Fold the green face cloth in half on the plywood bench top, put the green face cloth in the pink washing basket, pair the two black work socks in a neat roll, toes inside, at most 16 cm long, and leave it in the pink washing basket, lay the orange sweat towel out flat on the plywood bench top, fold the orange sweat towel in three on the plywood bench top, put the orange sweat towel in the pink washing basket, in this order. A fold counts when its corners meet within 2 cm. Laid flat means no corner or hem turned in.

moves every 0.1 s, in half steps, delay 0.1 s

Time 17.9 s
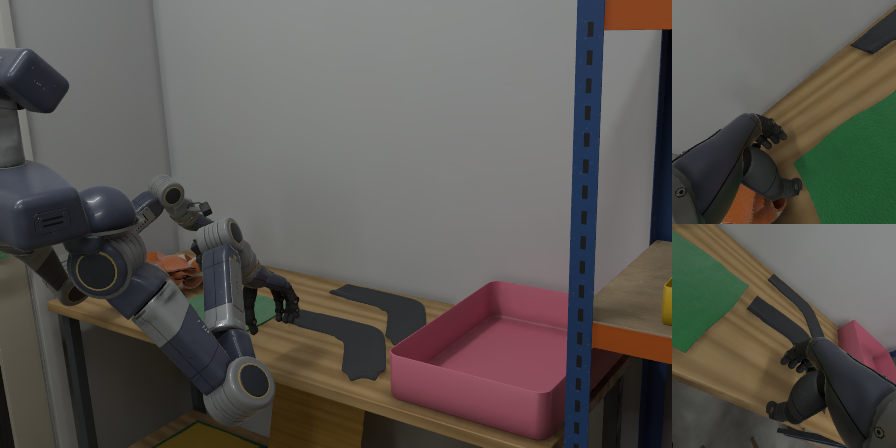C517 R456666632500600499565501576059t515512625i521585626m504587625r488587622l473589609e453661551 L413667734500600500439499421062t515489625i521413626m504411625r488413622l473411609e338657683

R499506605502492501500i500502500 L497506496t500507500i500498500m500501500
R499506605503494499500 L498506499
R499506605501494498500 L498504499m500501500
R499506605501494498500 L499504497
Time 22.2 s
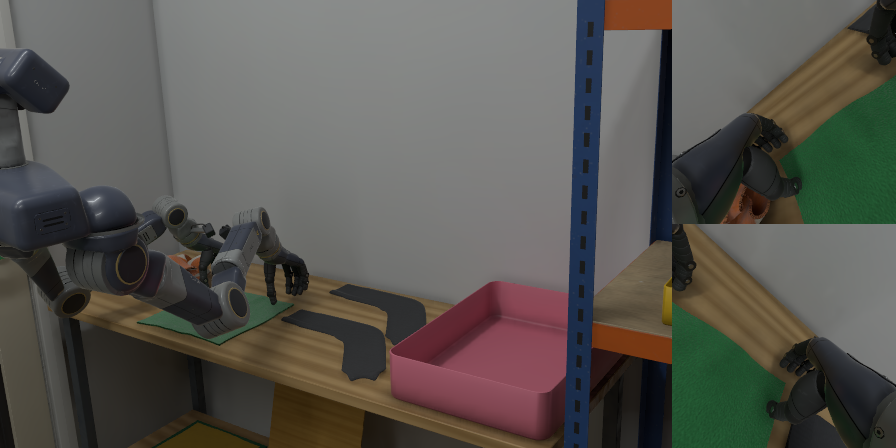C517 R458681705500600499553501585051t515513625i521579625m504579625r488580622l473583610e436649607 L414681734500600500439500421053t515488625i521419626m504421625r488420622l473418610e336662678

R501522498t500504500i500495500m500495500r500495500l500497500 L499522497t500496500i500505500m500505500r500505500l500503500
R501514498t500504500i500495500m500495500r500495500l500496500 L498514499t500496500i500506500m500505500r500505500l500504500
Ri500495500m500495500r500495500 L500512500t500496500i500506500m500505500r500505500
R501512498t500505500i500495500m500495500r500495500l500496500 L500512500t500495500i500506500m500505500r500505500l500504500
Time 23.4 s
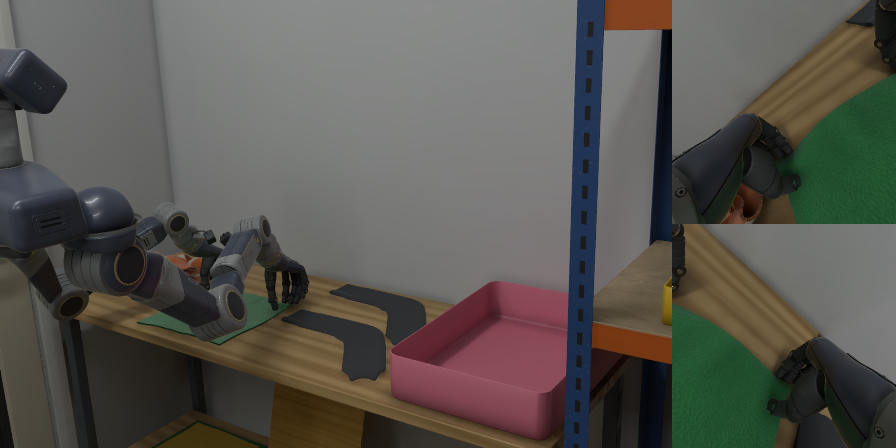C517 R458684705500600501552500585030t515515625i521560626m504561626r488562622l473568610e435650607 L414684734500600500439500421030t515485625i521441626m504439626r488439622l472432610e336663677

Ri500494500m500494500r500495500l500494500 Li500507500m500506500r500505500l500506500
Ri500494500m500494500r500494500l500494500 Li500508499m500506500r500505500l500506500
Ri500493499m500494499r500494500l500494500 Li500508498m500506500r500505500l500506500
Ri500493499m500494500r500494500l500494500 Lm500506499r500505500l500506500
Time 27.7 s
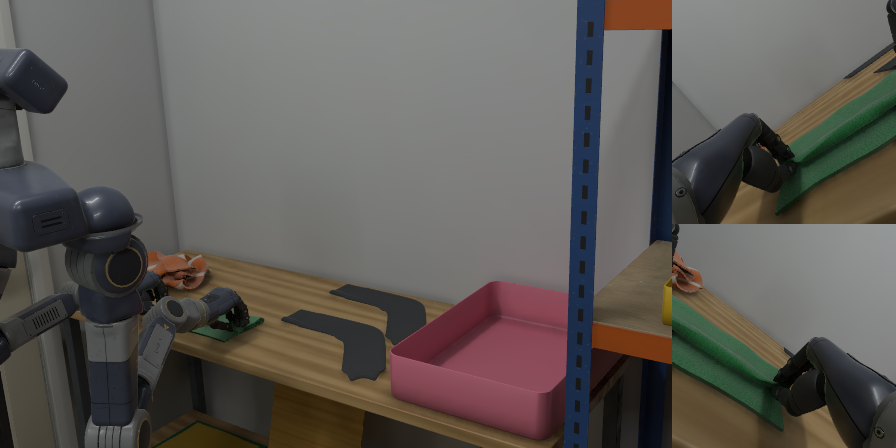C517 R432681668533579552542438567000t516533623i521549625m505545625r488546622l472549610e400680549 L389681698537579549452562438000t516468623i521452625m506454625r488453622l472451610e313671595

hold
R501498498t503531486i498481490m500494495r500502500l500502500 L498498499t503468486i498517491m499507495r500498500l500499500
R501496498t501518494i500497498m500504499r500508500l499507500 L498496499t501482494i500501499m499497499r499492500l500494500
R498494499t499502500i500511500m500518502r499519502l499514500 L500494500t500498500i500489501m499485501r500485500l499485500
R496492495t499495501i500515500m501515501r500513500l500515500 L497492496t499505501i500484500r500484500l500484500
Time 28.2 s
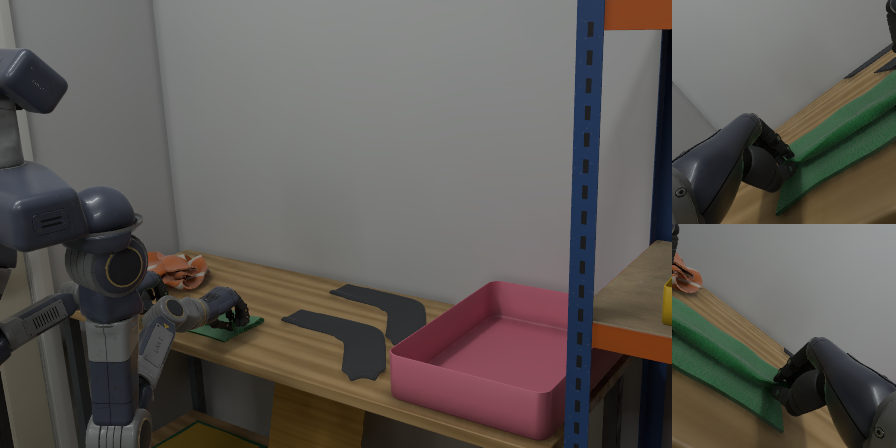C517 R432680668533579552541438567000t516533623i521550625m503546624r488548622l472551610e400681549 L389680698537579549452561438000t516467623i521451625m503453625r487451622l472449610e313671595

R487486482t499492502i499515499m501515500 L486486481t498507502i499484500m501485500l500490500
R478482465t499492501r500505498l501507500 L476482464t499507501i500489499r500494500l501494500
R474474460500498500500t500497500i500503500m500504500 L474474460t500503501i500497500m500496500
R477468467497496501500r500504500 L479466468497502501500t500501500
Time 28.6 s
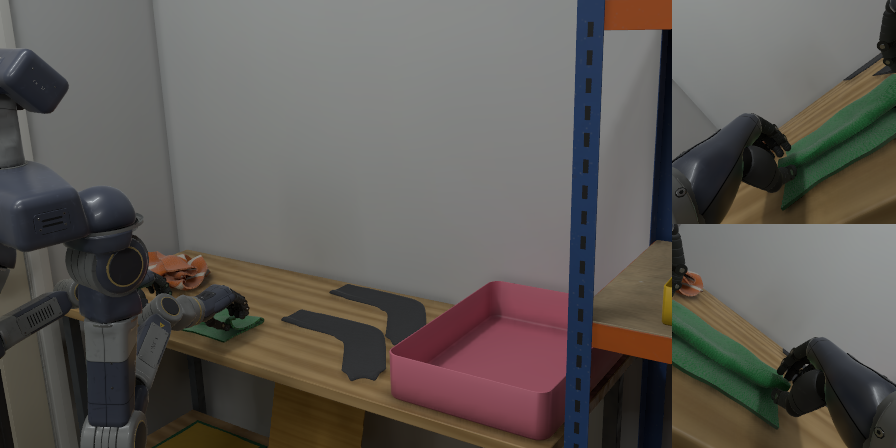C517 R430678665533579552541438567022t515528624i521567625m504564625r487562622l472566610e398680546 L386678695537579549452562438023t515472625i521433625m504435625r487435622l472435610e311668591

R489462483490490506500i500498500 L488462484492506507500t500499500i500502500
R498460495484484509500 L496460495486510513500e524528536
R502458501481480510500i500499500 L501460503483510514500
R502462501482482508500 L501462503483510514500
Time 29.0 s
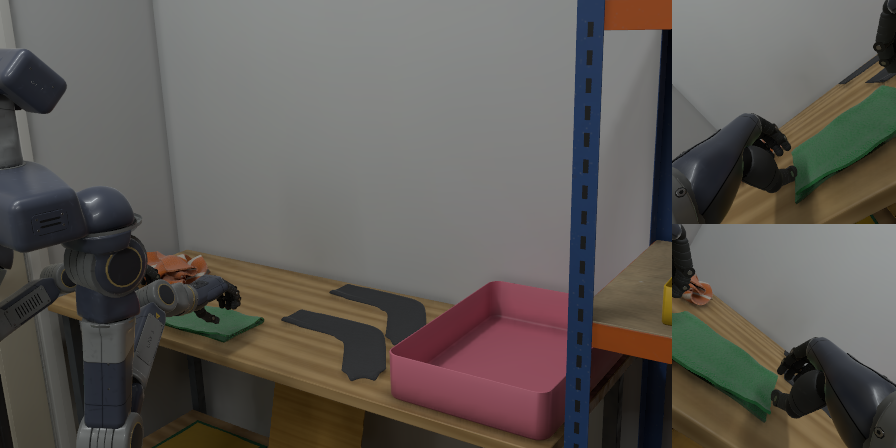C517 R427670660526583549539444574023t515528624i521566625m504565625r487566622l472567610e399680547 L383670690535583543446556437022t515472625i521434625m504435625r487434622l472433610e311668591

R498476499488488505500 L498476499
hold
L497498496
hold
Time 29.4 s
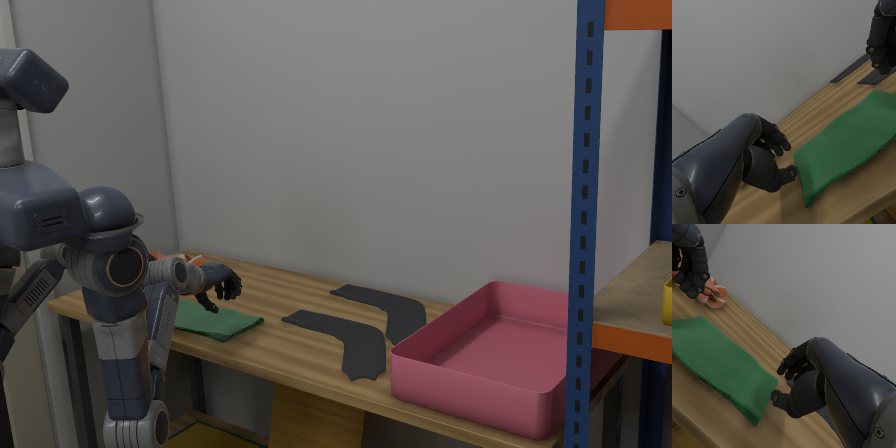C517 R427665660518588543534453582023t515528624i521565625m504565625r487566622l472567610e406681555 L383665690532588535440547435022t515471625i521434625m504435625r487434622l472433610e316674601

R500500500500498500500t500495500i500505500m500505500r500505500l500506500 L500498500499502502500t500504500i500496500m500496500r500496500l500495500
R504502502496486500500t500487500i500514500m500514500r500514500l500513500 L506494506498508504500t500513500i500488500m500488500r500489500l500488500
R507504504492472498500t500479500i500521500m500519500r500521500l499521499 L511488509498514504500t500521500i500480500m500484500r500485500l499480500
R509504505490466497500t500478500i500522500m500522500r500518500l500518499 L513484509497516505500m500484500r500487500l500484499
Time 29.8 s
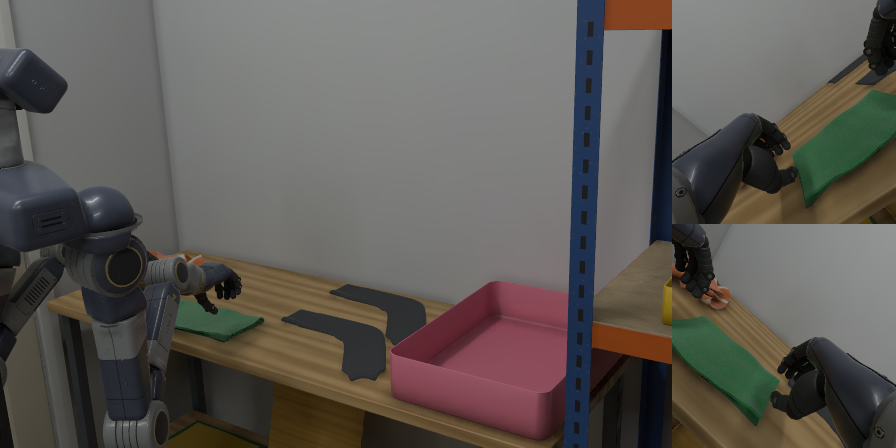C517 R427665660516589543530454584032t515523624i521570625m504570625r487571622l472573610e406681556 L383665691532589534438546437030t515475625i521430625m504431626r487430622l472428610e317676604

R509504505489464496500t500485500i500514500r500514500l501511498 L510484510497518505500m500489500r500489500
R507504504489464496500m500508500 L510484510497518505500l501497499
R505506503489464496500l501503499 L512484511497518505500
R507506504490464497500l500503499 L512484511497518505500
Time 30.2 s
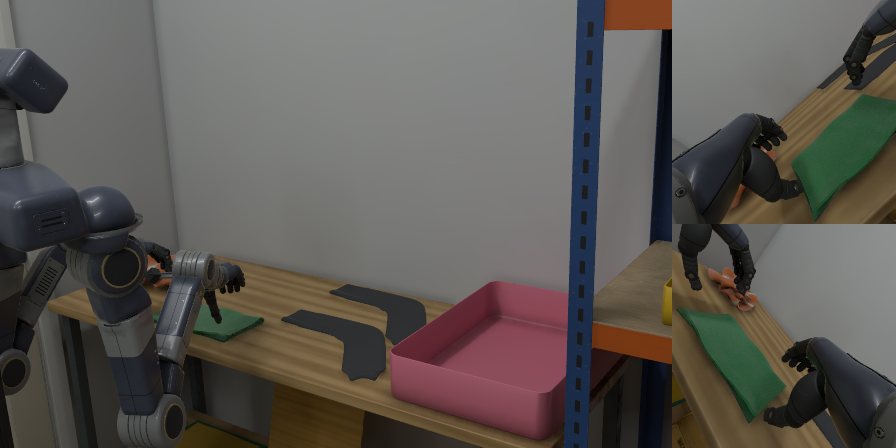C517 R428667662508592539505461592074t515502624i521591625m504592625r487591622l473591608e412680561 L386662693532591528429542444063t515492625i521414625m504414626r487415622l472412609e323680618

R507504504489464499500e553486524 L512484511497518505500
R507504504488464498500 L512484511497516505500
R507506504489464496500 L513484509497516505500
R507506504490466497500 L511484509497518505500
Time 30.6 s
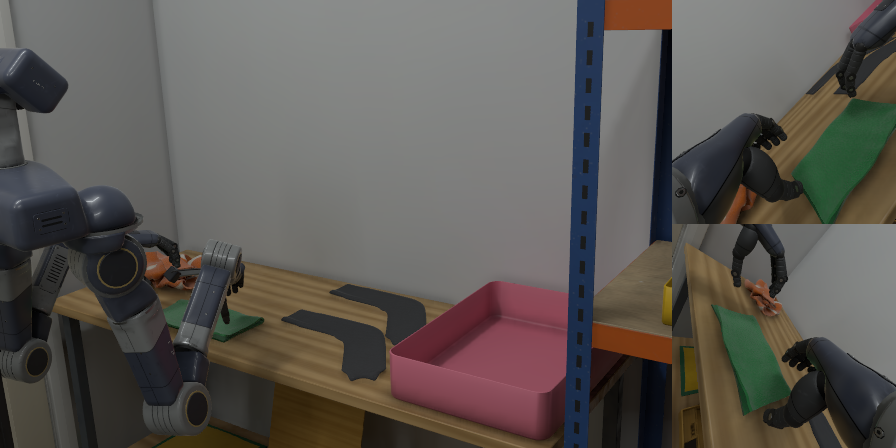C517 R430668663501595532479469593075t515502624i521592625m504592625r487592622l473590609e423677566 L389658696532592521420538454064t515493625i521414625m504414626r487414622l472411609e328681633

R506504506490466497500 L510484510497518505500
R506504506488464498500 L512484511497518505500
R506504506488464498500 L513484509497518505500
R506504506490466497500 L513484509497516505500
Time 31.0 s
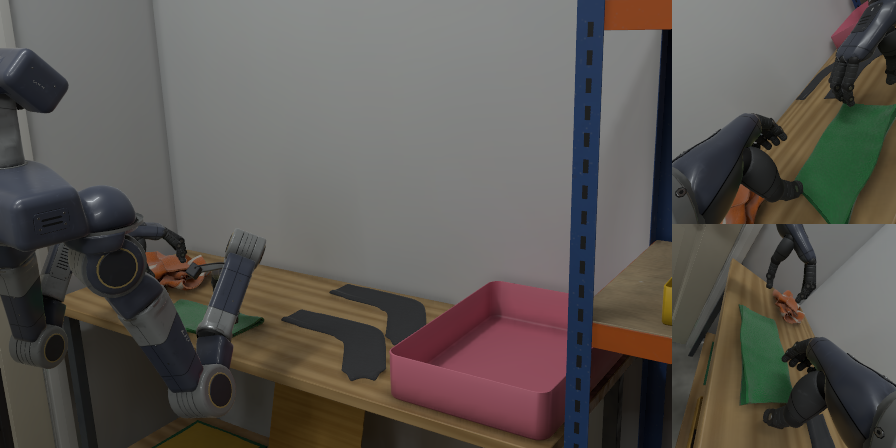C517 R431670664495597523454478586075t515502624i521592625m504592625r487592622l473590609e433672572 L392655698530594515413534464064t515493625i521414625m504414626r487414622l472411609e332679646

R504506505490466497500 L512484511497516505500
R505506503489464496500 L512484511497518505500
R507506504489464496500 L513484509497518505500
R504506505489466496500 L513484509498516504500
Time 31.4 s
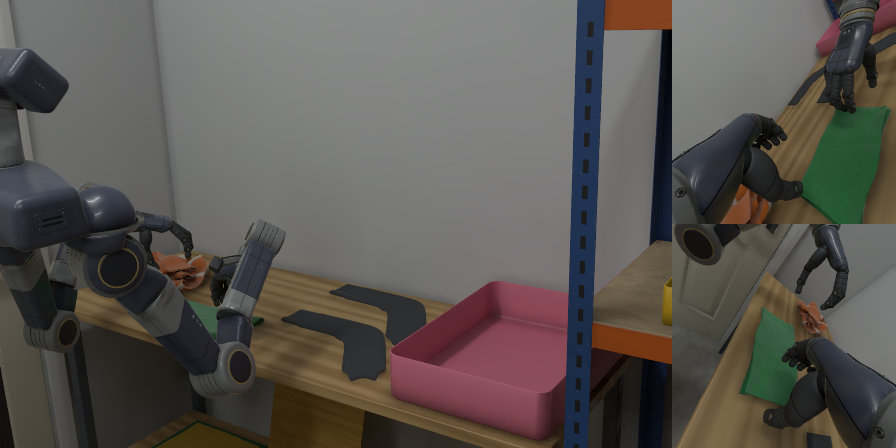C517 R432671665493599513432486572075t515502624i521592625m504592625r487592622l473590609e441666579 L395652700528596509408529475064t515493625i521414625m504414626r487414622l472411609e336675657

R504504505490470497500 L511486509498516504500
R502502501494482499500 L505492503
L501496498
R499498497
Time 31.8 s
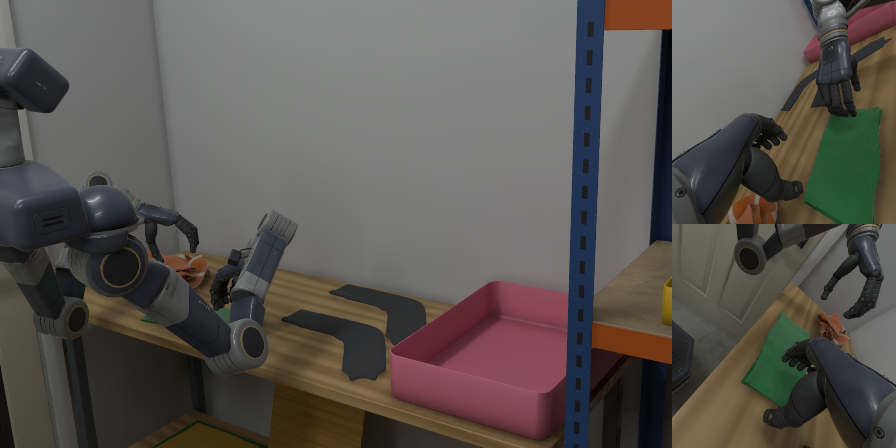C517 R434673666493600504418492556075t515502624i521592625m504592625r487592622l473590609e446659586 L397650702526597505405526485064t515493625i521414625m504414626r487414622l472411609e338671664

L499498497500500500500
hold
hold
R502512505t500506500i500495500m500495500r500496500l499496500
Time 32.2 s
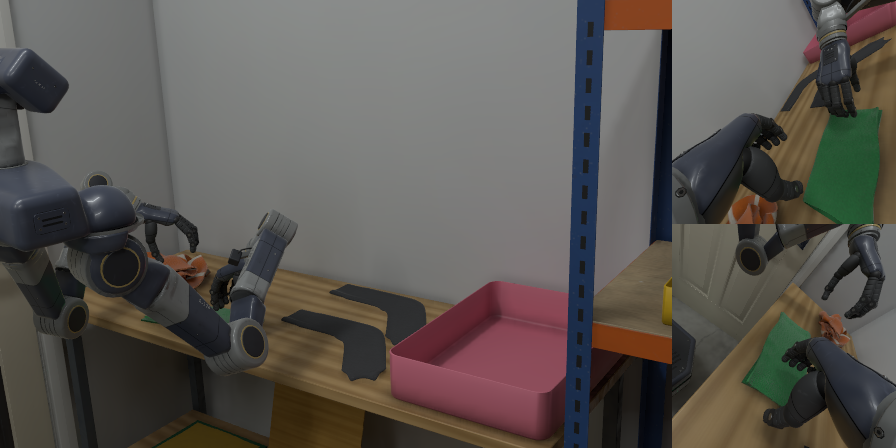C517 R434673665493600504418492556075t515502624i521592625m504592625r487592622l473590609e446659586 L397650702526597505405526485064t515493625i521414625m504414626r487414622l472411609e338671664

R504526509501498498500l499496500
R506534510t500506500i500495500m500495500r500496500l499497500
R506534510t500506500i500495500m500495500r500496500l499501499
R503530506t500505500i500495500m500495500r500496500l499503498
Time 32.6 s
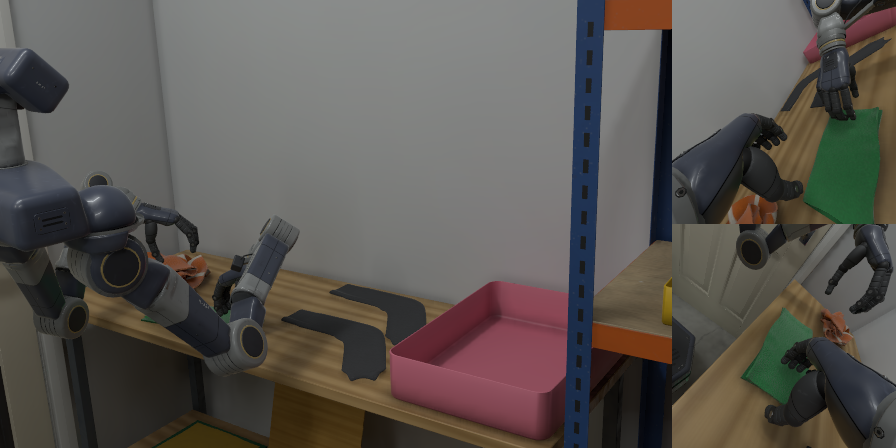C517 R435677667494600504417492556065t515507624i521587625m504587625r487589622l473583611e445660586 L397650702526597505405526485064t515493625i521414625m504414626r487414622l472411609e338671664

R500526500t500505500i500495500m500495500r500496500l499505498
R498518499t500505500i500495500m500495500r500495500l499508498
R500510500t500505500i500495500m500495500r500495500
R498504499i500495500m500495500r500495500
